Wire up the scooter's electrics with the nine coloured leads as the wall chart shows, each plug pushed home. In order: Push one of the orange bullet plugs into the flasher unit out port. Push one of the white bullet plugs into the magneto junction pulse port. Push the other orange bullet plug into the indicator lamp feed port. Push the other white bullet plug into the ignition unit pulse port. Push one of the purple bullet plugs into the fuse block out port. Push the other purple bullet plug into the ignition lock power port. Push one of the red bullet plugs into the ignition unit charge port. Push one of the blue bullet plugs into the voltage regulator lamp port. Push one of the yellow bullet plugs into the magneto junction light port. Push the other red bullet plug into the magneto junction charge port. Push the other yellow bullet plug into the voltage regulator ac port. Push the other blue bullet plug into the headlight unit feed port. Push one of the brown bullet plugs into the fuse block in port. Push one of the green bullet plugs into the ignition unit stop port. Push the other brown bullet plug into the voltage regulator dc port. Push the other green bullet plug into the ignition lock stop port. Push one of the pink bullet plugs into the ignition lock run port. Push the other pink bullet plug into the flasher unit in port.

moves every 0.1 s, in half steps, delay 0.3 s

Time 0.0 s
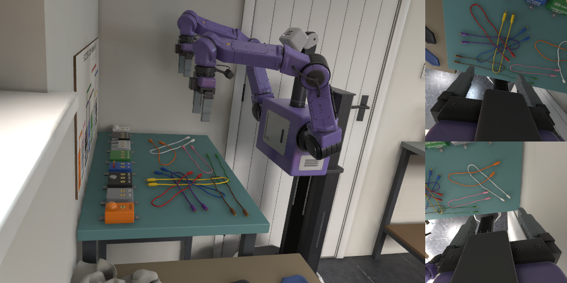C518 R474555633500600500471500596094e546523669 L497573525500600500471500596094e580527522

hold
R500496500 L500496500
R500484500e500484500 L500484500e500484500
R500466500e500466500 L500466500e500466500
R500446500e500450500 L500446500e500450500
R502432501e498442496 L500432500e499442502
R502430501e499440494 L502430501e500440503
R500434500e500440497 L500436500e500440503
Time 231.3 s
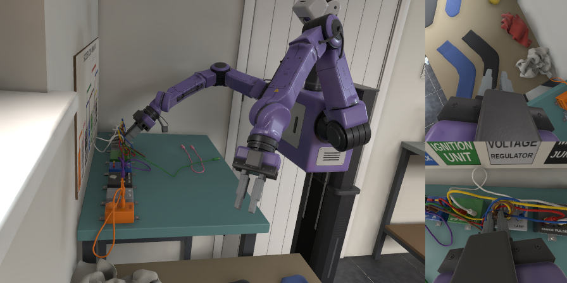C518 R424620583438572468454500589010e514553657 L525594414480584449408501538020e574499499

R504498501500510500500
R494498498500508500500
R486498491500512500500
R482496490500512500500
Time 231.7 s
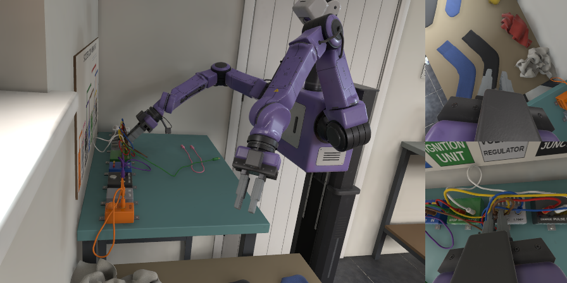C518 R426620585435572475464500593010e515553657 L525594414480584449408501538020e574499499

R480496489500510500500
hold
hold
hold
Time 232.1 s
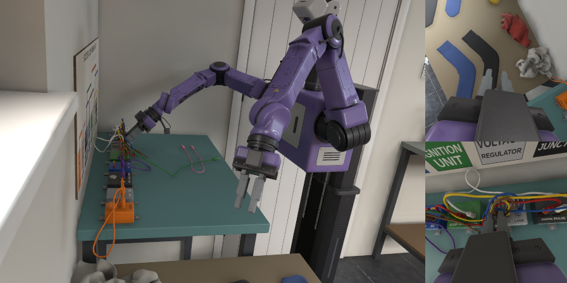C518 R424620584434572478469500595010e513552655 L525594414480584449408501538020e574499499

hold
R498500499
R497502497
R497504497
R498508499
R498512499
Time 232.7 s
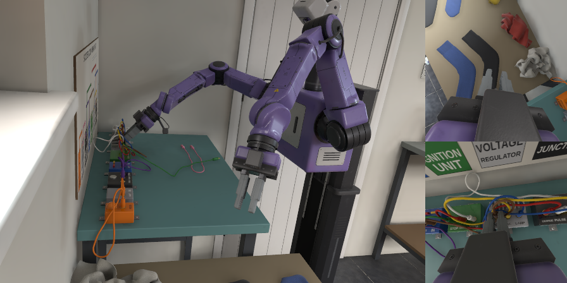C518 R423619583433572480470500596010e512552653 L525594414480584449408501538020e574499499

R500514500
hold
hold
R498506499
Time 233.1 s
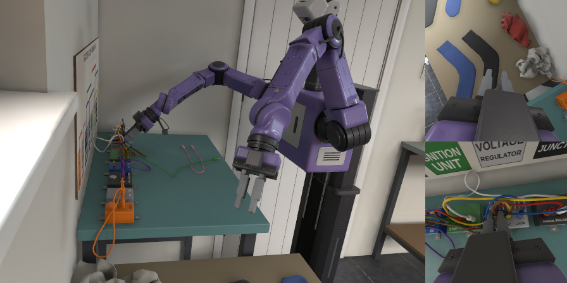C518 R423620583433572480470500596010e511552653 L525594414480584449408501538020e574499499

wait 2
R498504499500512500500
R498506499500524500500
R500506497500536500500
R500506497498540499500
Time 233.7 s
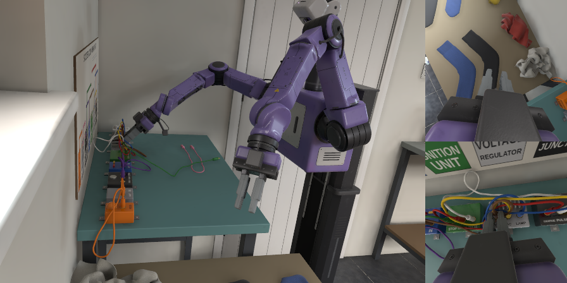C518 R423621583433571480470500596010e511552653 L525594414480584449408501538020e574499499

R498506496498542499500
R498506496498540499500e477496461
R500506497498530499500
hold
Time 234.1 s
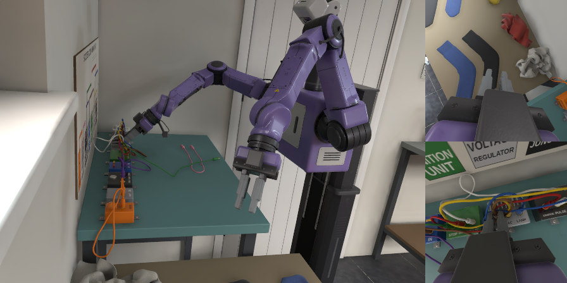C518 R423621583431571490485499599010e509551650 L525594414480584449408501538020e574499499

R498504499
hold
hold
R498512499
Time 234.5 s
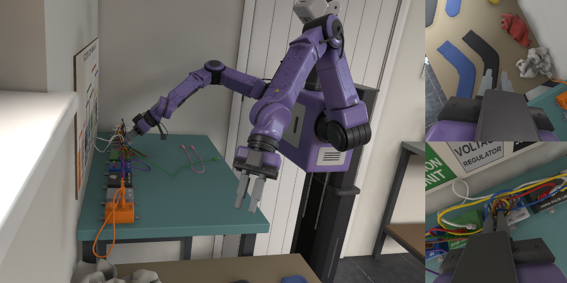C518 R423621583430571502503500600010e506550645 L525594414480584449408501538020e574499499

R498518499
R498526499
R498532499
R498532499
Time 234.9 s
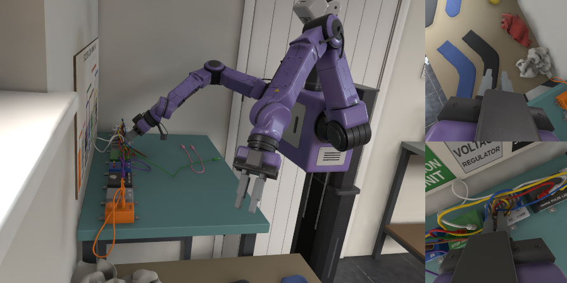C518 R423621583430571503504500600010e506550644 L525594414480584449408501538020e574499499

hold
hold
hold
R498512499
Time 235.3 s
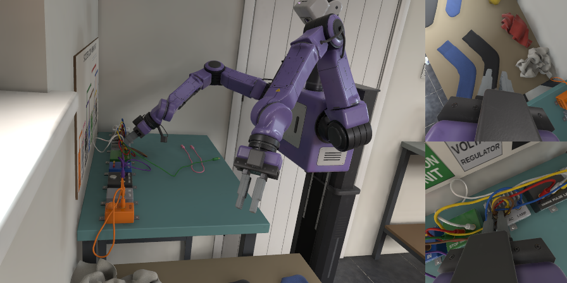C518 R423623582429570503504500600010e506551644 L526594414479584449408500538020e574499498

R498504499
R498502499
hold
hold
R498502499500498500510
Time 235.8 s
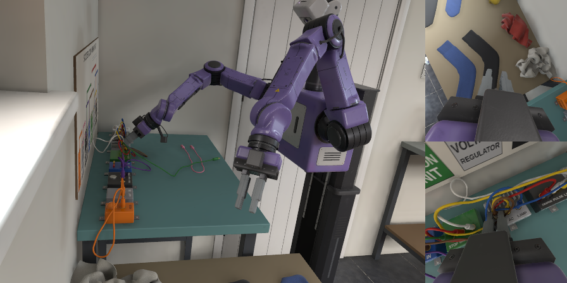C518 R423623582429571503504500600010e506551644 L525594414480584449408501538020e574499499

R498502499500500500506
hold
hold
R503498500
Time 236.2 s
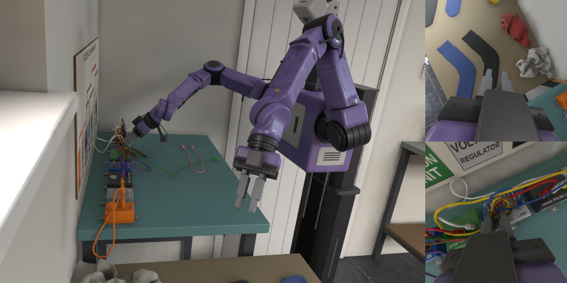C518 R423623582430571503504500600020e506551644 L525594414480584449408501538020e574499499

R514486499
R530470498500498497500
R558450498500494490500e527482537
R582436500499490479500e538478552
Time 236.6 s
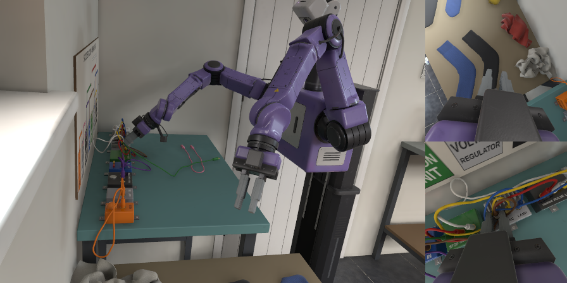C518 R423623582430571503504500600016e506551644 L525594414480584449408501538020e574499499

R604434499500482462500e542476552
R619440499501474444504e542474547
R629450499504468431500e537476537
R635460499508464424500e525476520
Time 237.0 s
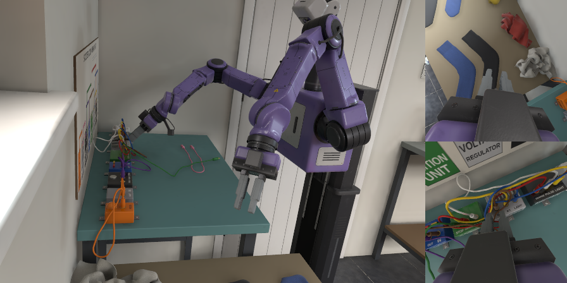C518 R434615582436577500500500600016e511548651 L525594414480584450408501538020e574499499

R638470499512462422500e513476506
R639476500515462422500e502476491
R639482500519462423500
R639486500523462424500
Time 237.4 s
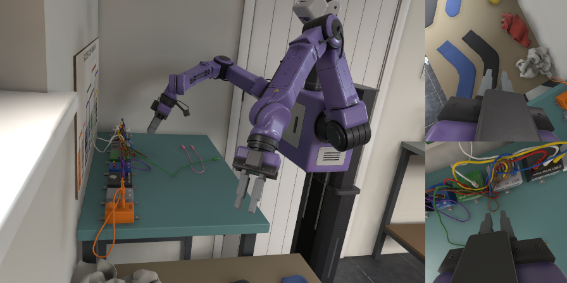C518 R451608582463593495485500599020e515545655 L525594414480584450408501538020e574499499

R638494501528462425500
R635502502529462426500e473470442
R632512502534462427500e466476431
R630524502537462429500e460484419
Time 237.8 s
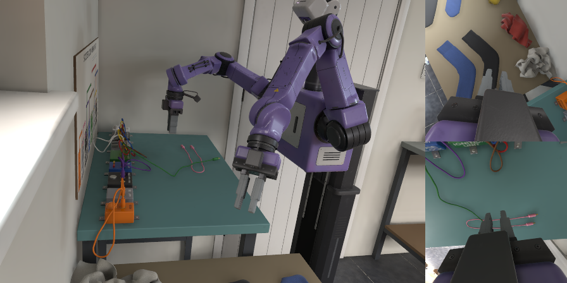C518 R472606582503600501466500594020e515541653 L525594414480584449408501538020e574499499

R621538503540464432500e456492408
R610550507540464438500e454504401
R589562511536472449500e457518413
R567568513527478463500e463530434
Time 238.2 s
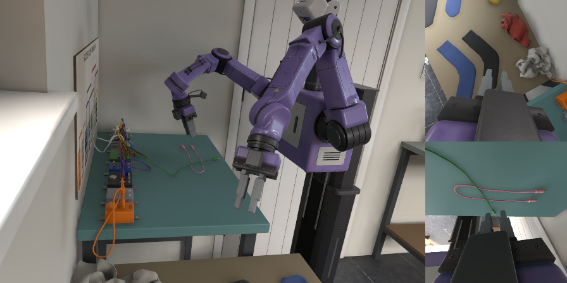C518 R492608583537590522448501585020e511537644 L525594414480584449408501538020e574499499

R544562513e473536463
R527552511509494489500
R515534507
hold
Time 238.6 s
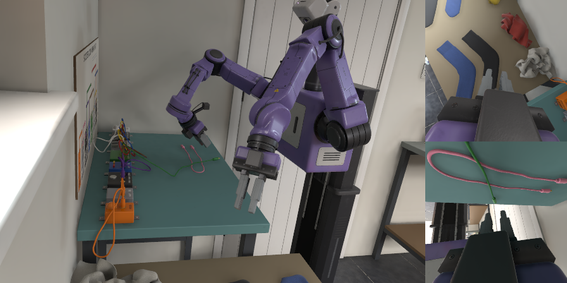C518 R506617584554572544436501576020e504538631 L525594414480584449408501538020e574499499

R502506501
hold
hold
R512506510499500502500
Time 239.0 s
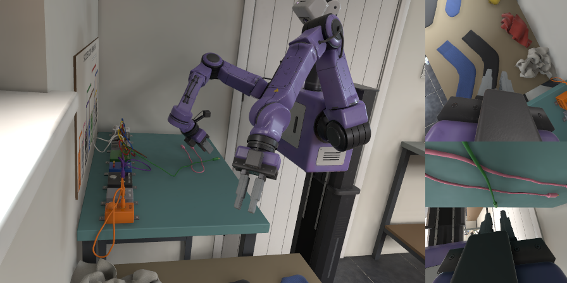C518 R508622585555569547434501575020e502542628 L525594414480584449408501538020e574499499

R523514519500498503500
R539526529499498504500
R542534534
R537540530
R526542521499500502500e500528523
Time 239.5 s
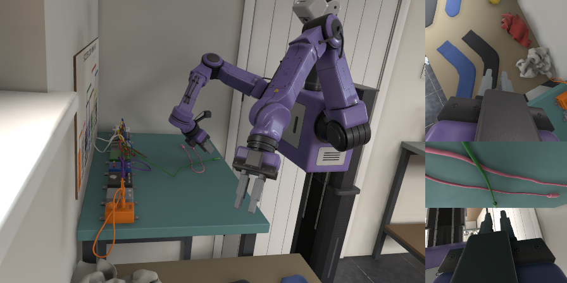C518 R510623586555570546434501575020e502542630 L525594414480584450408501538020e574499499

R516538513e497528513
R508530506
hold
hold
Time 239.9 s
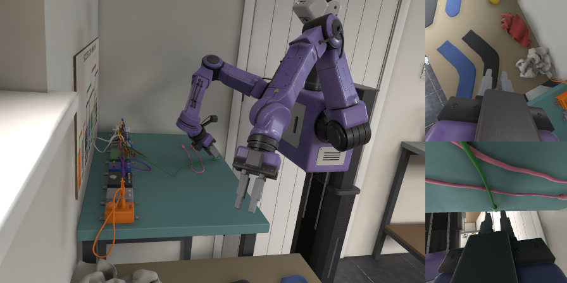C518 R515629591553571547434500575020e503545634 L525594414480584449408501538020e574499498

hold
hold
R500500500500500500480
hold
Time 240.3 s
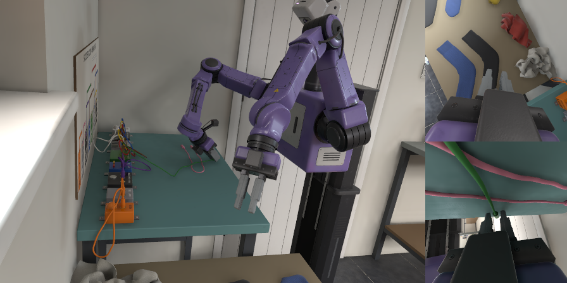C518 R516632592553571547434500575020e502548635 L525594414480584450408501538020e574499499

hold
hold
hold
hold
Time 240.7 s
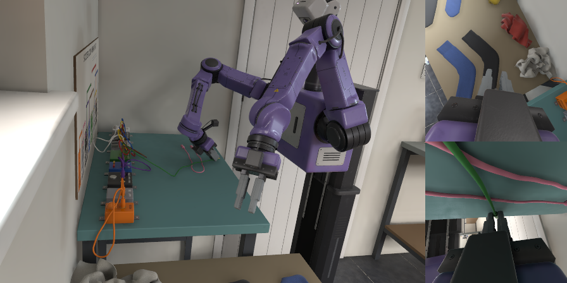C518 R516632592553571546434500575010e502548635 L525594414480584449408501538020e574499499

R500478500
R500454497499500504500
R489422486494502511500e522452520
R476402473486506517500
R450398447477512528500
R428408426468516539500
R409424406464520548500e520470511
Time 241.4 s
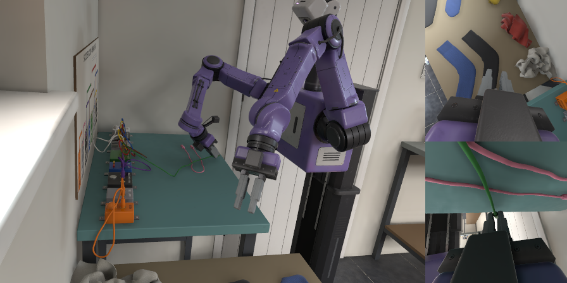C518 R516625591551573545434500575010e505542638 L525594414480584449408501538020e574499499

R398438394460520552500e510482503
R392452386459522557500e500492490
R385462381461522558500e494494479
R382472379461522561500e488496470
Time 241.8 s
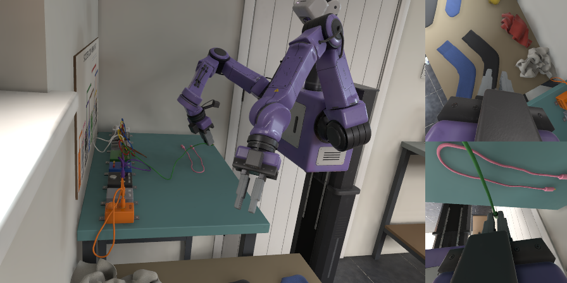C518 R507613582540586531439499580010e508536639 L525594414480584449408501538020e574499498

R382478376462522562500e484498459
R380484374464520563500e482498452
R379488376467520563500e481498444
R381490377470520566500e480498432
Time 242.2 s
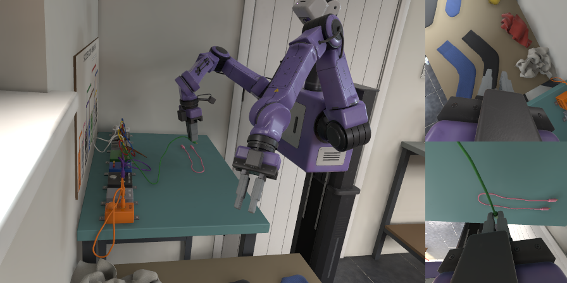C518 R490606564514598509449499586010e508535637 L525594414480584449408501538020e574499499

R381492377471520564500e482498421
R382494379473520565500e482502411
R382498381475520565500e485506401
R389510389478518562500e486516396
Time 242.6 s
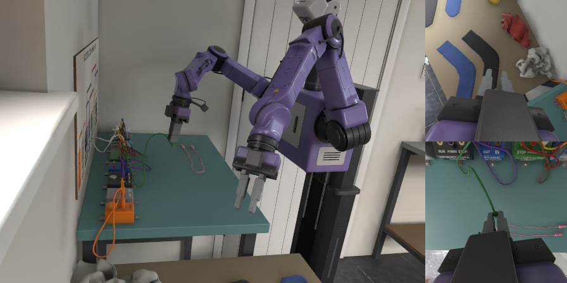C518 R471604545482598493460499592010e505534628 L525594414480584449408501538020e574499499

R397524398481516555500e488526395
R416544419486512543500e488538407
R435558440490508531500e489544424
R457564465494504521500e490544448
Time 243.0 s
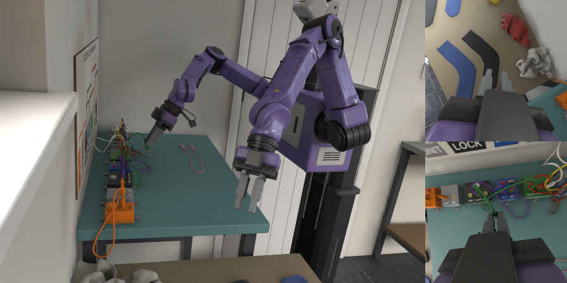C518 R453603527450585486471499596010e502535613 L525594414480584449408501538020e574499499

R474562481e491540467
R485550493
R494538498
R496522499
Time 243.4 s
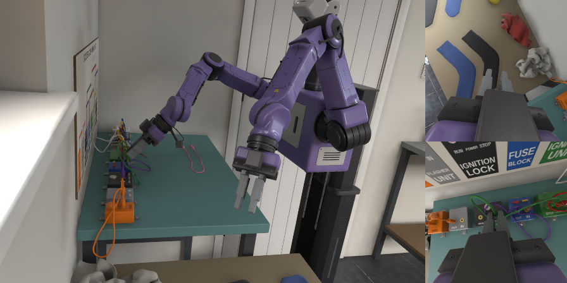C518 R441611516433573484477500597010e501541600 L525594414480584449408501538020e574499499

hold
hold
hold
hold
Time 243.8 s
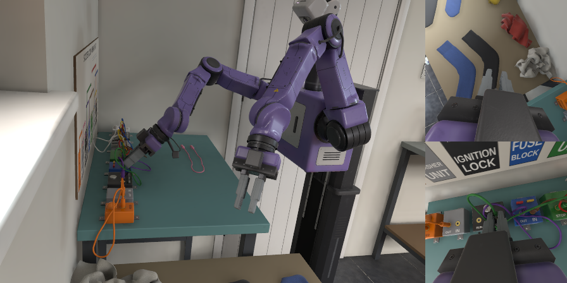C518 R439617515432571484477500597010e500544598 L525594414480584449408501538020e574499498

R500506503501500498500
R499510504
R497516503500500497500
R497520503
R499524502
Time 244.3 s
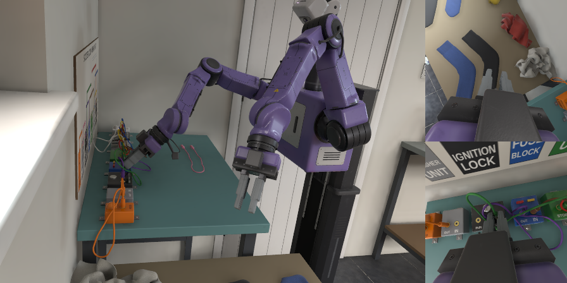C518 R439618515432571484477500597010e500545598 L525594414480584450408501538020e574499498

R500528500
R500532500
R500538500
R500536500
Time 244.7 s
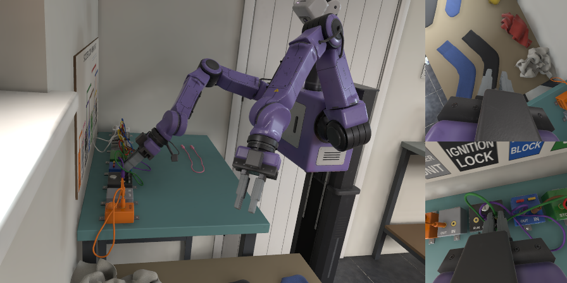C518 R439621516432572484477500597010e499546597 L525594414480584449408501538020e574499498

hold
hold
hold
R500514500
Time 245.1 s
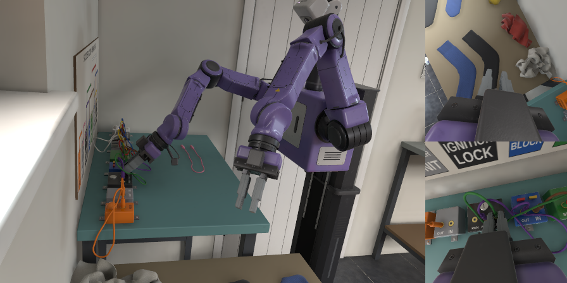C518 R439623516431570483477500597010e499547596 L526594414480584449408500538020e574499498

R500504500
R500502500
Re499504504
hold
R502502501501500498510
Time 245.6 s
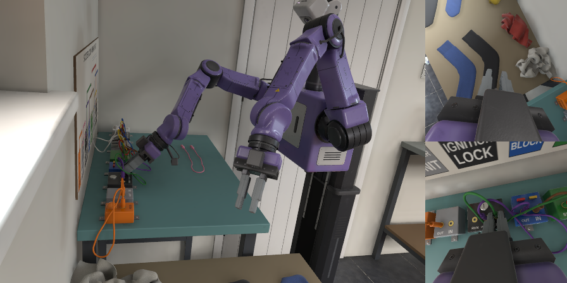C518 R439623516431571483477500597010e499547596 L525594414480584449408500538020e574499498

R502502501500500500506
hold
R500500500500500500500
R503496500
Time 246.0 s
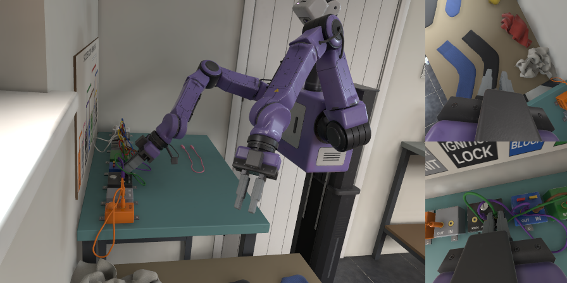C518 R439623516432572484477500597018e499547597 L525594414480584449408501538020e574499499

R515484504
R531466510501498498500
R553448527502492494500
R569436548505484484500e509446584
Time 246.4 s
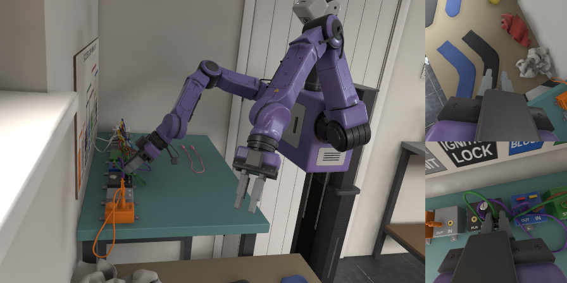C518 R439623516432572484477500597016e499547597 L525594414480584449408501538020e574499499

R576438575511468470500e511452620
R572444595517454457505e512474644
R567458608522442451500
R560466616526436446500
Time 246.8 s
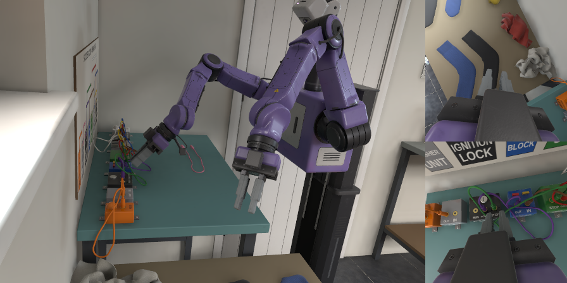C518 R447615520436575482472500596016e500541603 L525594414480584450408501538020e574499499

R558474619530434447500
R557478621536432449500e518514582
R557484621541432453500e515512558
R555486622544432456500e513506539
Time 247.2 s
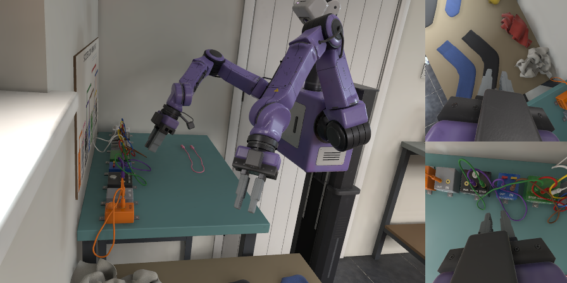C518 R457609537463590477446499584021e502538624 L525594414480584450408501538020e574499498

R553490623548434459500e510498523
R553492623552434465500
R550496623555432470500
R550500623559432475500
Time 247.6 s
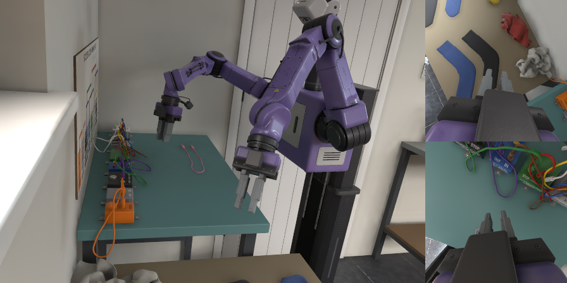C518 R465606555492599489420500560021e505540636 L525594414480584450408501538020e574499498

R548504622560432480500
R548510619561434485500e511486509
R546516617562434491500e511490512
R545522616562434496500e512496517
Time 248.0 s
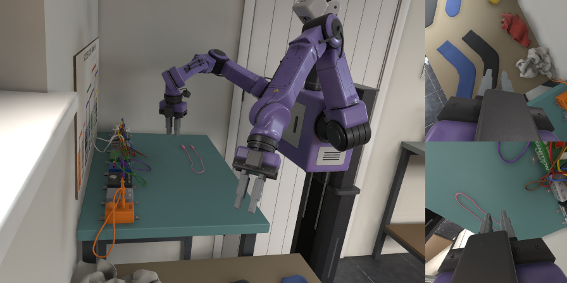C518 R473606574506598517404501528021e507538638 L525594414480584450408501538020e574499498

R543534612562434504500e509502520
R538544606558436508500e506510521
R529558591548448508500e499526520
R519566572535462508500
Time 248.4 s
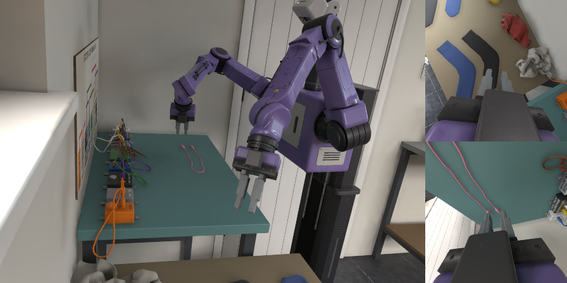C518 R480608592499588548400502494021e509536641 L525594414480584450408501538020e574499498

R509564549522476505500
R502554530
R500534516
hold
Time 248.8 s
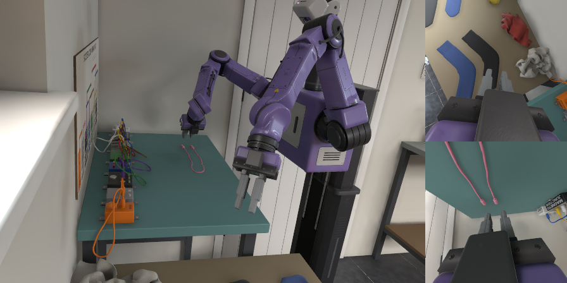C518 R485618607478572566406503466021e509541645 L525594414480584450408501538020e574499498

hold
hold
hold
R495508516499500504500
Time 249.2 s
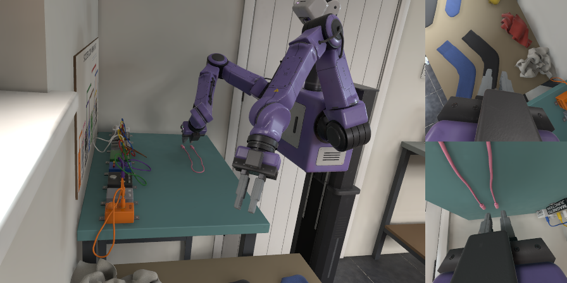C518 R485622609476571566407503464021e509543645 L525594414480584450408501538020e574499499

R486514533498500506500
R481526552
R478532559499498504500e526544554
R481540555e522546549
R484542541502498501500
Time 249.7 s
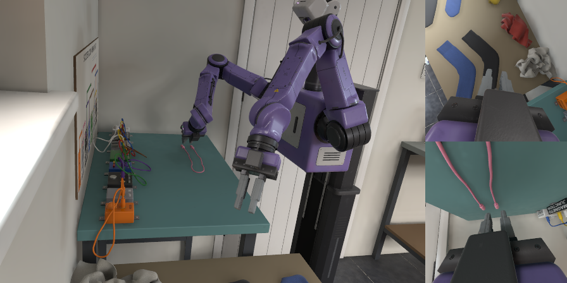C518 R484623610476571566407501464021e509544647 L525594414480584450408501538020e574499499

R490538525
R494530513
R498518506
R499510502
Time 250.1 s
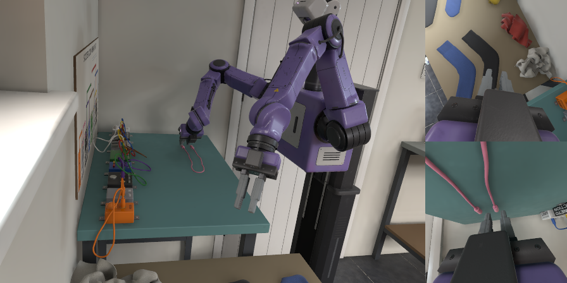C518 R481629619474571566407500463021e513551655 L525594414480584449408501538020e574499498

hold
hold
hold
R501500498500500500479
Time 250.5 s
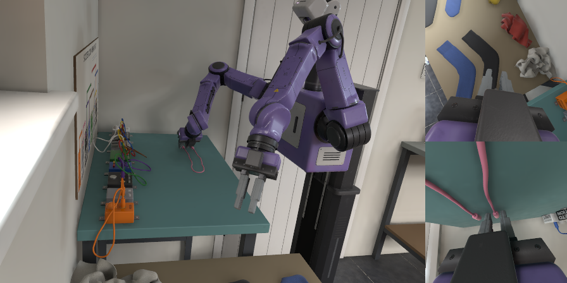C518 R480633620474570566407500463021e513553655 L525594414480584450408501538020e574499498

hold
hold
hold
hold
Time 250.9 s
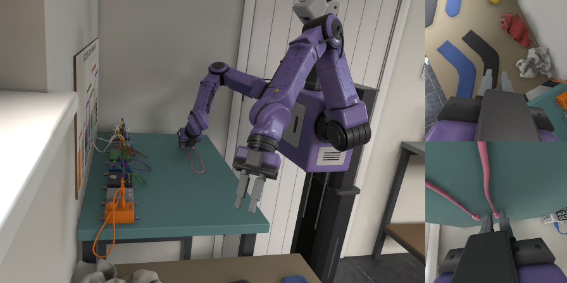C518 R480633620474570566407500463010e512553655 L525594414480584449408501538020e574499498

hold
R500478500
R501454498497502500500
R501428486494506498500
R504416470490512497500e511458499
R507418444482522493500e499450479
